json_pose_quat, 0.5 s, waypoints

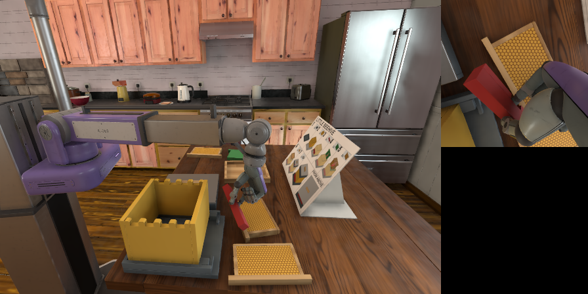R 632 -292 85, -66 -31 -69, 63 27 -73, 1, tips 14 31 122, 16 62 122, 7 32 70, -8 29 64, -17 31 57. Base. Camera 540 -850 494, 8 93 -37, 99 -10 -3
{"arm": {"position": [0.632, -0.292, 0.085], "rotation": [0.208, -0.500, -0.770, 0.336], "gripper": 0.001, "thumb": [0.014, 0.031, 0.122], "index": [0.016, 0.062, 0.122], "middle": [0.007, 0.032, 0.070], "ring": [-0.008, 0.029, 0.064], "little": [-0.017, 0.031, 0.057]}, "base": [0.000, 0.000, 0.000]}

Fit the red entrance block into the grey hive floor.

{"arm": {"position": [0.579, -0.342, 0.076], "rotation": [0.308, -0.535, -0.651, 0.443], "gripper": 0.000, "thumb": [0.016, 0.047, 0.116], "index": [0.018, 0.047, 0.118], "middle": [0.007, 0.033, 0.071], "ring": [-0.008, 0.029, 0.063], "little": [-0.016, 0.031, 0.058]}}
